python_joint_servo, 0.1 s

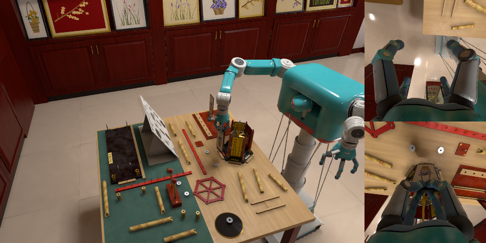R joints 93 38 -92 72 -76 77 2, 547 -156 220, -1 0 -100, -67 -74 1, 5, tips 0 -9 122, 9 0 122, 0 9 122, -9 0 122. L joints 97 106 -85 128 -69 88 -7, 315 403 343, -1 -1 -100, 67 -74 0, 106, tips 0 60 123, 59 0 123, 0 -60 124, -60 0 123. Torso joints 526. Base. Camera 1228 865 1178, -31 -74 -59, -92 40 -2
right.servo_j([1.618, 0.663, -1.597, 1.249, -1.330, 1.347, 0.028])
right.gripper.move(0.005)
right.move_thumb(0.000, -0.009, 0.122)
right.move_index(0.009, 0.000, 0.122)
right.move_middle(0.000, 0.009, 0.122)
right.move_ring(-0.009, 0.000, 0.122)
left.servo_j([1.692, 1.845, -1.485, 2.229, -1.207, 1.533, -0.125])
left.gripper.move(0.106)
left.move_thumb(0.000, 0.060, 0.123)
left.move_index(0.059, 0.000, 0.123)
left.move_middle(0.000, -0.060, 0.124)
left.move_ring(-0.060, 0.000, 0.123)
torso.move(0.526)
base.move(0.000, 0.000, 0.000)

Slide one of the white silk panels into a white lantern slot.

right.servo_j([1.636, 0.546, -1.567, 1.227, -1.358, 1.366, -0.258])
right.gripper.move(0.000)
right.move_thumb(0.000, 0.001, 0.116)
right.move_index(-0.008, 0.000, 0.112)
right.move_middle(0.000, -0.008, 0.112)
right.move_ring(0.009, 0.000, 0.111)
left.servo_j([1.693, 1.845, -1.485, 2.230, -1.206, 1.534, -0.124])
left.move_thumb(0.000, 0.060, 0.124)
left.move_index(0.060, 0.000, 0.123)
left.move_ring(-0.060, 0.000, 0.124)
